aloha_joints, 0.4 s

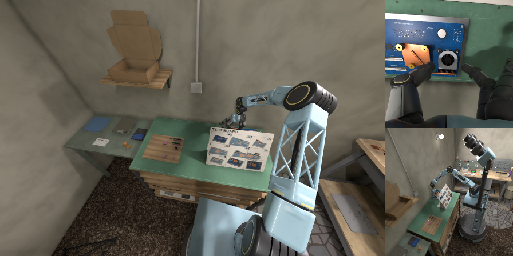R joints 14 59 30 81 -34 50 -70, 839 61 904, -1 0 -100, -11 99 0, 61, tips 0 -43 176, 30 124 157, 0 41 178, -30 124 158. Torso joints 591. Base. Head 15 48. Camera 16 224 1741, 65 17 -74, 26 -97 0
[0.246, 1.033, 0.529, 1.416, -0.599, 0.867, -1.219, 0.40, 0.000, -0.043, 0.176, 0.030, 0.124, 0.157, 0.000, 0.041, 0.178, -0.030, 0.124, 0.158, 0.591, 0.000, 0.000, 0.000, 0.260, 0.836]

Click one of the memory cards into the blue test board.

[0.232, 1.021, 0.529, 1.431, -0.596, 0.863, -1.201, 0.32, 0.000, -0.036, 0.176, 0.030, 0.125, 0.157, 0.000, 0.034, 0.178, -0.030, 0.125, 0.156, 0.591, 0.000, 0.000, 0.000, 0.260, 0.836]
